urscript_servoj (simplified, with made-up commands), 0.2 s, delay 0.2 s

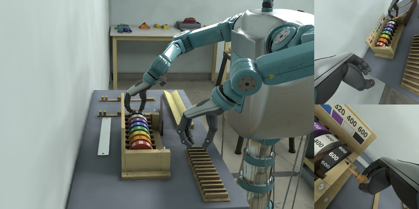R joints 69 44 -89 109 30 -68 76, 496 -174 68, 0 0 -100, 100 2 0, 21, tips 15 29 124, 24 66 125, 6 64 125. L joints 43 110 -56 122 110 -33 -22, 350 423 204, 0 0 -100, -88 48 0, 24, tips 15 -27 124, 24 -66 125, 6 -67 126. Torso joints 383. Base. Camera 531 1236 601, -8 -94 -34, -100 8 3
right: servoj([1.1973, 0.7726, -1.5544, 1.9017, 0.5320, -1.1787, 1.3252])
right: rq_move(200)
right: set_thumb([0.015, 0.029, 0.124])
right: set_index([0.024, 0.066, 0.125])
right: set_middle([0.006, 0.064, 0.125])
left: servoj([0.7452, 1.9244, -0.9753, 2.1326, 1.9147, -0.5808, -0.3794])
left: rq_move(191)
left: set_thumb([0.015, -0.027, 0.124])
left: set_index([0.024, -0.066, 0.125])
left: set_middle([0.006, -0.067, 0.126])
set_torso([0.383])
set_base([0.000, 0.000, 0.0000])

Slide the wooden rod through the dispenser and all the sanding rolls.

right: servoj([1.1904, 0.6775, -1.5435, 1.8785, 0.5162, -1.2438, 1.3555])
right: rq_move(239)
right: set_thumb([0.017, 0.048, 0.118])
right: set_index([0.022, 0.056, 0.123])
right: set_middle([0.006, 0.057, 0.122])
left: servoj([0.7451, 1.9230, -0.9750, 2.1312, 1.9150, -0.5814, -0.3798])
left: set_thumb([0.015, -0.028, 0.124])
